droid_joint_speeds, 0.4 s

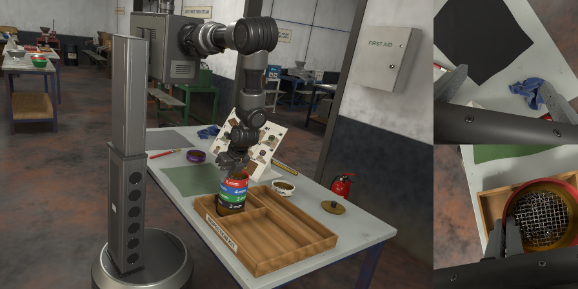R joints 48 107 -131 112 -11 11 -4, 36 -533 163, 3 37 -93, 100 -10 0, 4. L joints 111 65 -122 144 -75 -5 105, 320 380 323, 0 -1 -100, 87 50 0, 110. Torso joints 935. Base. Camera -649 -1288 654, 60 72 -34, 79 -60 12

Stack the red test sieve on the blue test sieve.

[0.00, 0.00, -0.01, 0.00, 0.01, 0.00, 0.00, 0.76, 0.00, 0.00, 0.00, 0.00, 0.00, 0.00, 0.00, 0.00, 0.000, 0.000, 0.000, 0.000]
